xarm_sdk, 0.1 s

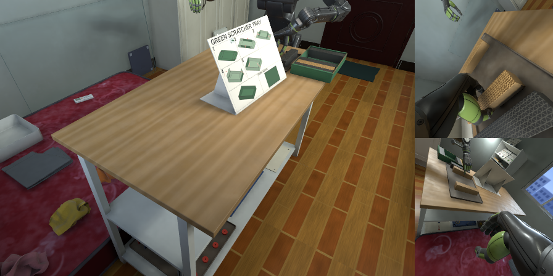R 378 -398 926, 10 13 -99, 69 70 16, 36, tips 15 21 124, 21 72 125, 4 72 125, -12 73 122, -27 74 109. L 554 202 827, 31 -4 -95, 11 99 -1, 20, tips 15 -23 124, 15 -71 125, 7 -43 70, -10 -40 62, -21 -39 56. Base. Camera 1966 592 1384, -67 -39 -63, -50 87 0
right.set_servo_cartesian([377.7, -398.1, 925.9, 170.5, -1.1, 135.8])
right.set_gripper_position(319)
right.move_thumb(14.6, 21.1, 124.1)
right.move_index(21.1, 72.3, 125.4)
right.move_middle(4.3, 71.9, 125.2)
right.move_ring(-12.2, 72.7, 121.8)
right.move_little(-27.2, 74.4, 109.3)
left.set_servo_cartesian([553.9, 201.5, 827.1, -179.4, 18.3, 174.1])
left.set_gripper_position(174)
left.move_thumb(15.2, -22.6, 124.0)
left.move_index(15.2, -71.3, 125.4)
left.move_middle(6.7, -43.3, 69.8)
left.move_ring(-9.9, -40.4, 61.6)
left.move_little(-20.7, -39.2, 55.7)
base.move(0.0, 0.0, 0.0)

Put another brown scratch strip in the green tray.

right.set_servo_cartesian([377.7, -398.3, 925.9, 170.5, -1.1, 135.8])
right.move_thumb(14.7, 20.2, 124.1)
right.move_index(21.2, 72.5, 125.3)
right.move_middle(4.0, 71.9, 125.0)
right.move_ring(-12.3, 73.5, 121.8)
right.move_little(-27.4, 74.1, 109.3)
left.set_servo_cartesian([553.3, 203.0, 862.4, -179.4, 18.3, 174.4])
left.set_gripper_position(39)
left.move_thumb(16.2, -36.6, 120.9)
left.move_index(16.8, -58.0, 122.5)
left.move_middle(6.7, -43.3, 66.8)
left.move_ring(-9.9, -40.9, 58.6)
left.move_little(-20.0, -39.2, 54.5)
base.move(0.0, -0.1, 0.0)
